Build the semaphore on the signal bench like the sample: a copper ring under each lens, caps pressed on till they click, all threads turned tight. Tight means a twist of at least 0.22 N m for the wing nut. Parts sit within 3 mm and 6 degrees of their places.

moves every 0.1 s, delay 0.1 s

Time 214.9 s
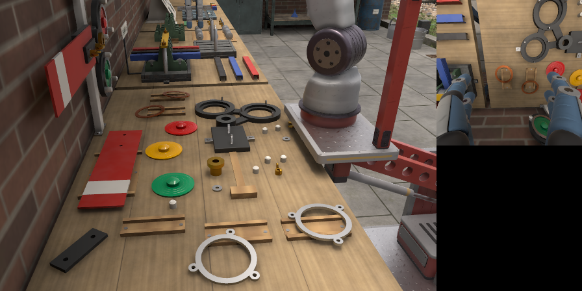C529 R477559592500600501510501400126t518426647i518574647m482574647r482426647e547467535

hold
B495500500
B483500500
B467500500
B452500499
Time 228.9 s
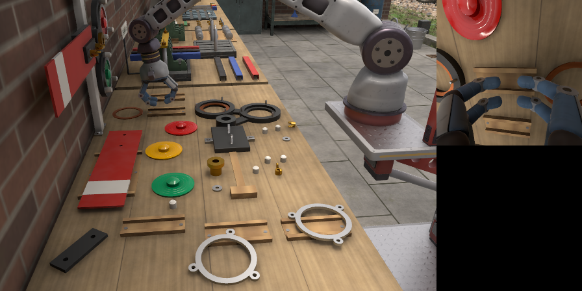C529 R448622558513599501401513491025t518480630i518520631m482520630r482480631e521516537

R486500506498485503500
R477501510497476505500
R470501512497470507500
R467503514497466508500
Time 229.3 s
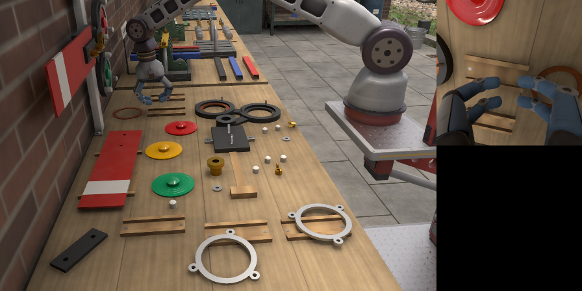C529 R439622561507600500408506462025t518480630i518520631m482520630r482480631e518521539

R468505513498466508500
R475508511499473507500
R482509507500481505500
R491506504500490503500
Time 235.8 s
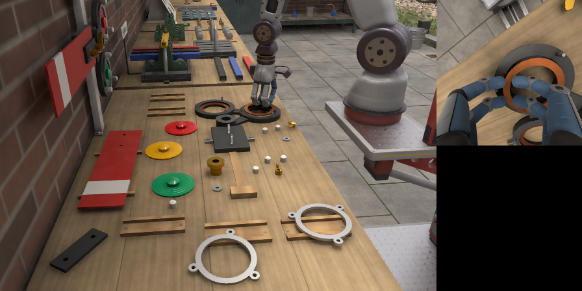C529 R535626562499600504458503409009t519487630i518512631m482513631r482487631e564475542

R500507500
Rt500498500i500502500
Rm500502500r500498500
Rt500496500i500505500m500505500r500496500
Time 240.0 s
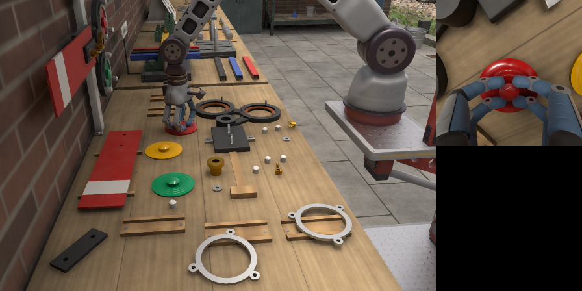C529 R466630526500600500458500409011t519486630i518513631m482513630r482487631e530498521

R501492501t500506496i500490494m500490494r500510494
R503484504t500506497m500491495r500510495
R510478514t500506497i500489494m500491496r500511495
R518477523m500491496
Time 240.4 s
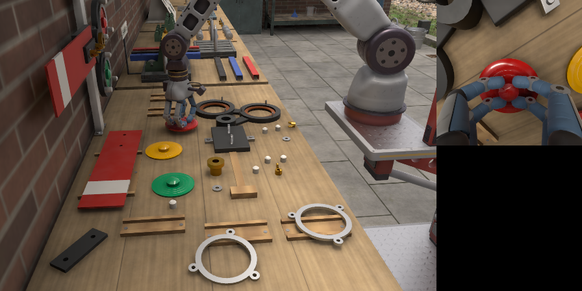C529 R468625528500600500458500409010t519486630i518513631m482511630r482487630e533495522

R524481533t500507497i500488494
R528489538m500491495r500511494
R531495542
R532498542500499500500
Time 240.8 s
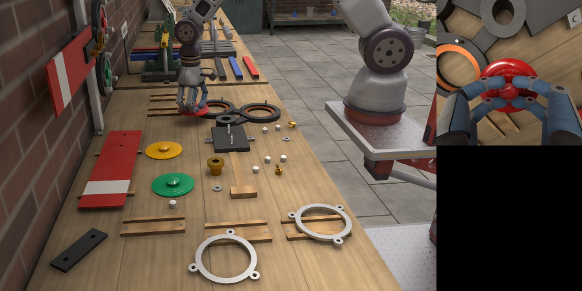C529 R479620543500600500458500409010t519487630i518513631m482511630r482488630e541488529

R531501541
R529502539
R523503531
R516503522
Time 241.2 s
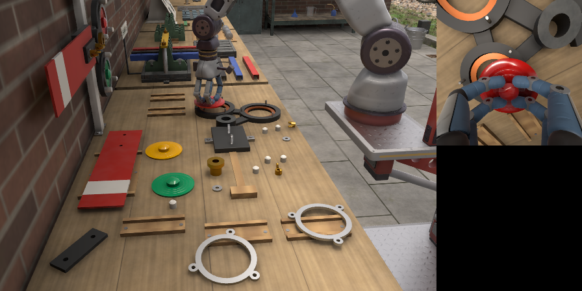C529 R491620558500600499459499409010t519487630i518513631m482511630r482488630e547485538

R508502510
R503500504
R500500500
Rt499507496i500487493m500490496r500512494
hold
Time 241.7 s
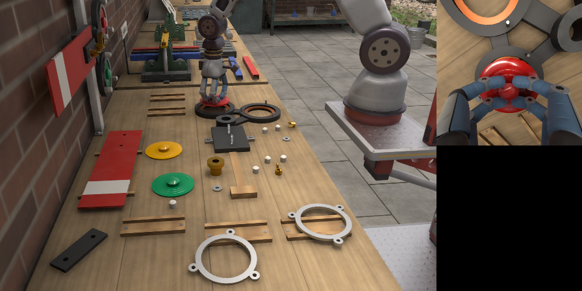C529 R493621561500600500459500409010t519487631i518513631m482511630r482488630e548485540

hold
R500507499500500499500
R500514499499500498500
R499515499m500491496r500511494
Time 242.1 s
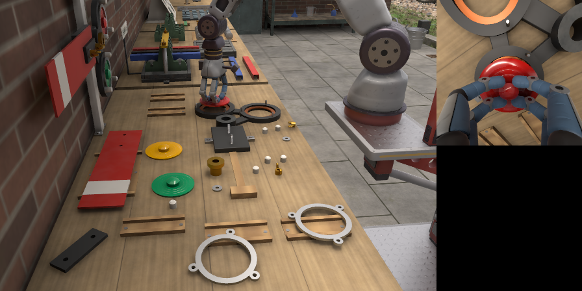C529 R493623561501600500459500409010t519487631i518513632m482511631r482488631e546487540

R500510500t500505497i500491495m500494497r500508496
R500507500t500502499i500497499m500498499r500503499
R500506500t500499500i500501500m500501500r500499500
R500503500
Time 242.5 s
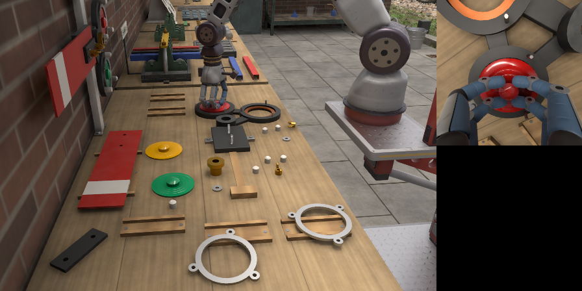C529 R493627561502600499459500409010t519487631i518513632m482511631r482488631e543489541

Rt500499500i500501500m500501500r500499500
Rt500498500i500501500m500501500r500498500
Rt500496500i500503500m500504500r500496500
Rt500492500i500508499m500509500r500492500
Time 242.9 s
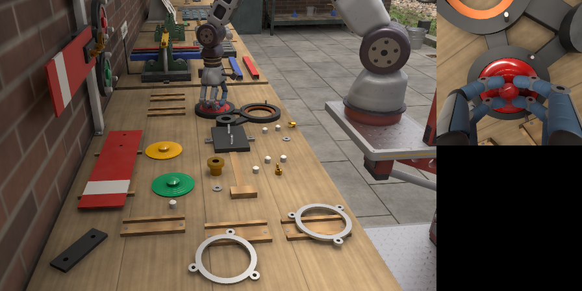C529 R493628561502600499459500409014t519485631i518514632m482512631r482486631e543489541

Ri500508499m500509500r500490500
Rt500497500i500505499m500506500r500491500
Ri500501500
R500499500t499501500
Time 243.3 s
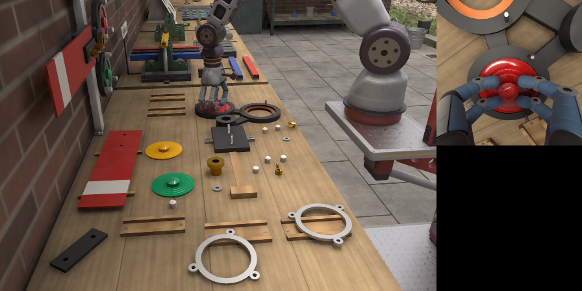C529 R493628561502600499459500409028t519478631i518522631m482521631r482477630e543489541

R500491498
R499482495r500501500
R496475483r500503500
R493474470
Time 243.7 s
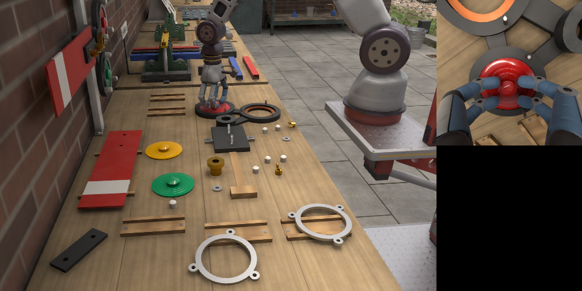C529 R492622558502600499459500409026t518479631i518521631m482521631r482476631e546485538

R491479457
R489487449r500501500
R488495444500500500500
R488498443
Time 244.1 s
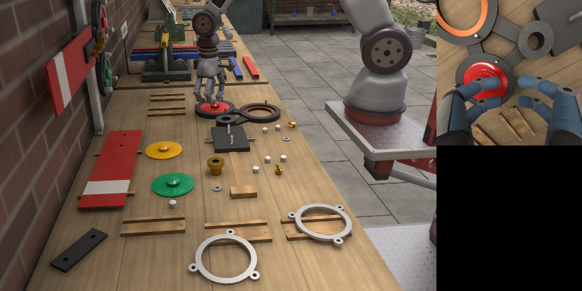C529 R489616541502600499459500409026t518479631i518521631m482521631r482478631e548482527

R488499442
R488500442
R488500442500500501500
R488500442
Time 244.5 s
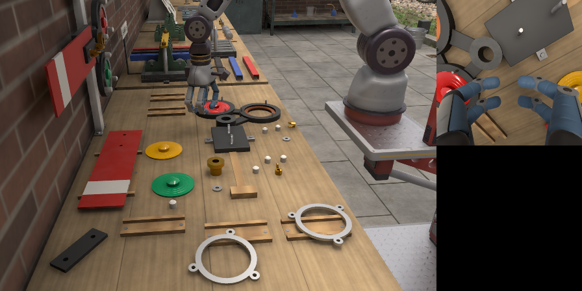C529 R484615518501600500459500409026t518479631i518521631m482521631r482478630e545483514

R488500441
R487501441
R488500442
R487500442
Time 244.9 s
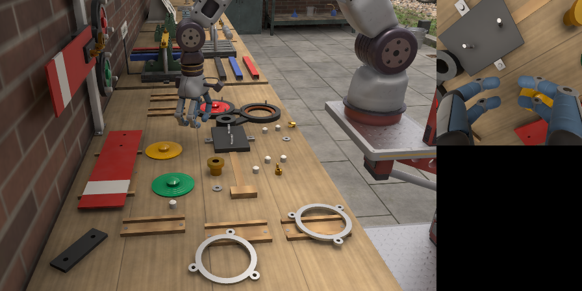C529 R478615491501600500459500409026t518479631i518521631m482521631r482478630e543485502

R488500442
R487501442500500501500
R488502443
R488504444
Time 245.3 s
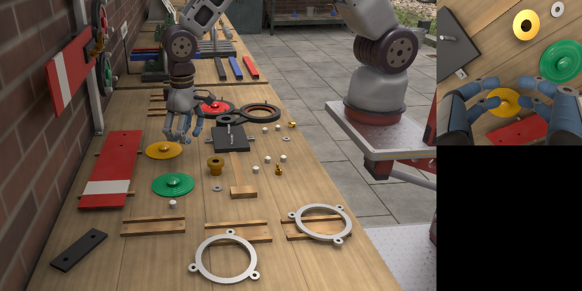C529 R473615470500600500459500409026t518479631i518521631m482521631r482478630e540491490

R489508447
R490513451
R493517464
R495516478
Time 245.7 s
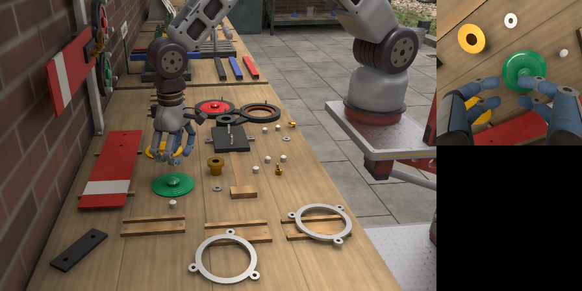C529 R469619449500600500459500409026t518479631i518521631m482521631r482478630e536499479

R497510490
hold
R500500500
hold
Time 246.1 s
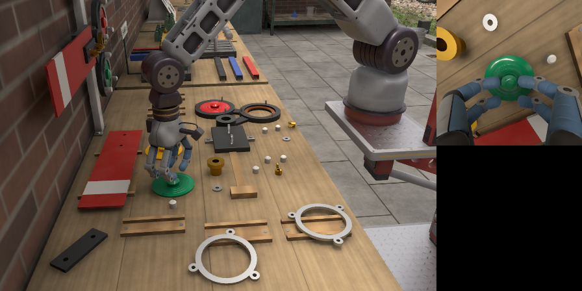C529 R468623445500600500459500409026t518479631i518521631m482521631r482478630e535502477

hold
hold
R500509500
R501518499t500501500i500498500m500498500r500502500
R501521499t500505500i500495500m500495500r500505500
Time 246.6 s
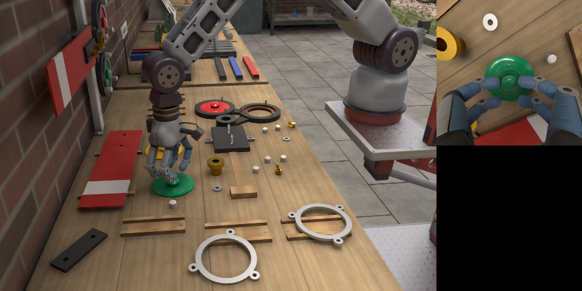C529 R468625445500600500459500409026t518479631i518521631m482521631r482478630e534503477

R500515500t500508500i500495500m500495500r500508500
R500508500t500504500i500495500m500495500r500505500
Rt500502500i500495500m500495500r500505500
R500500500t500502500i500495500m500495500r500505500
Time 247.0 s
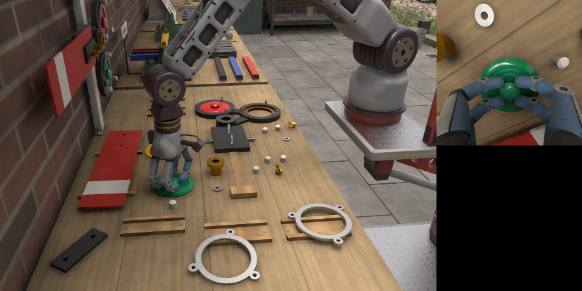C529 R469630445500600500459500409014t518485631i518515631m482515631r482485631e532506476

Rt500503500m500496500r500504500
Rt500499499i500499499m500499499r500501499
Rt500501498i500495497m500496497r500504497
R500499500t500504496i500491494m500492495r500508495
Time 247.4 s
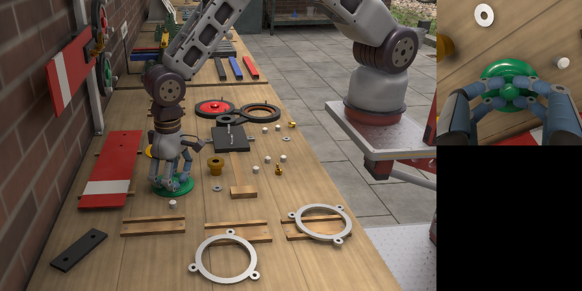C529 R468630445500600500459500409012t518485631i518513631m482513631r482487631e532506476

R501491501t500506496i500489494m500490494r500510494
R503482504m500490495
R509475514i500490495
R514473525
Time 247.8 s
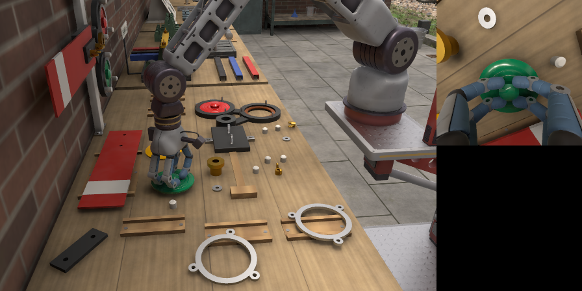C529 R470625447500600500459500409011t518486630i518512630m482512630r482487630e535501478

R520477536
R525485542
R528493546
R528496547
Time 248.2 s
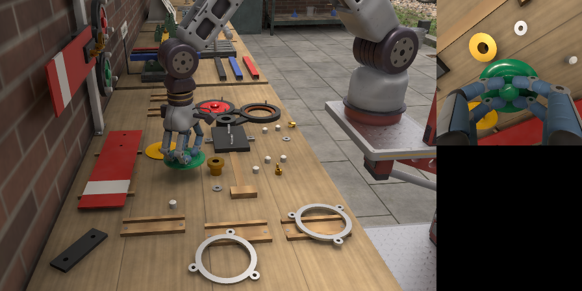C529 R478618461500600499459499409011t518486630i518512631m482512630r482487630e543489488

R528499548
R528499548
R529500549
R529499549
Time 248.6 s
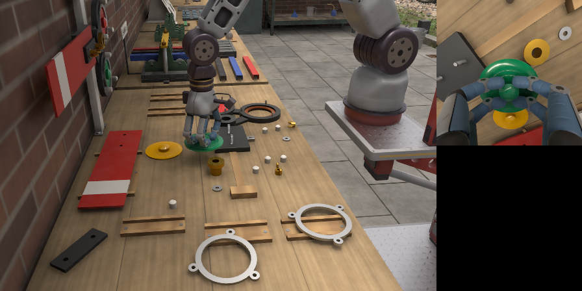C529 R491617483500600499459499409011t518486630i518512631m482512630r482487630e549482498

R528499548
R528499548
R528500548
R529500549
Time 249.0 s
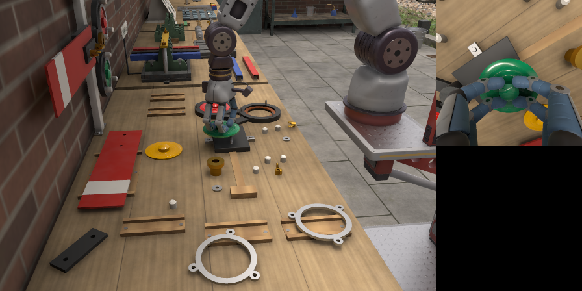C529 R501617500500600499459499409011t518486630i518512631m482512630r482487630e555476508

R528500548
R529499548
R528500548501501500500
R529500548
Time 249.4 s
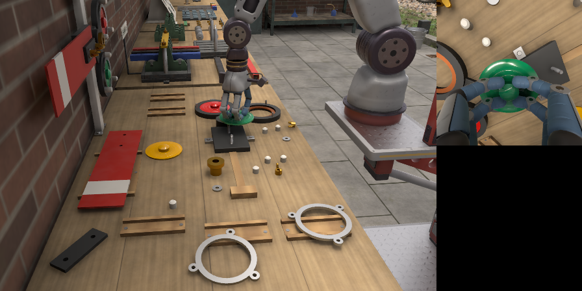C529 R513617520500600499459499409011t518486630i518512631m482512630r482487630e561473519

R528500548
R528501547
R526504545
R525506542
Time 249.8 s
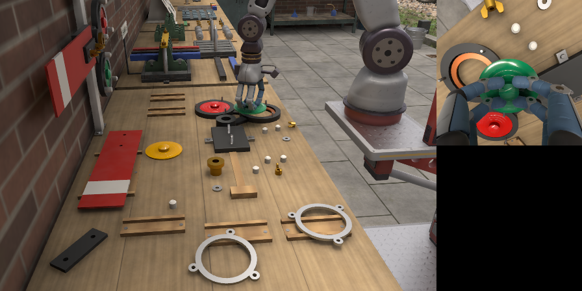C529 R526618542499600500458500409011t518486630i518512631m482512630r482487630e566471529

R519507533
R513508522t500505497
R506506511
hold
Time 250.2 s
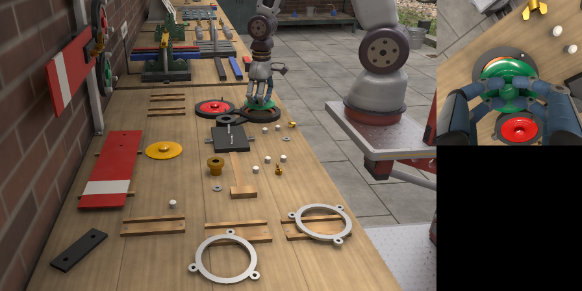C529 R531621552500600500458500409011t518486630i518512631m482512630r482487630e566472536

hold
hold
R499507500499500500500
R499514500
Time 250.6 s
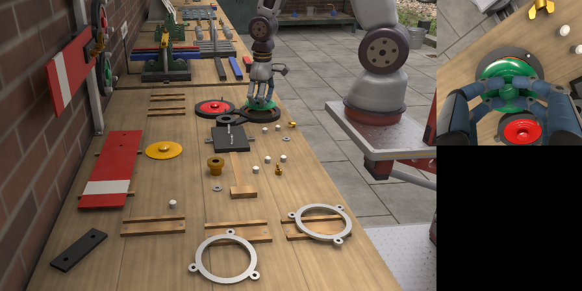C529 R532622552500600500458500409011t518486630i518512631m482512630r482487630e565473536

R499515500
R500510499t500504498i500492496m500493496r500508495
R500507500t500501500i500497499m500497499r500503499
R500506500t500499500i500501500m500501500r500499500
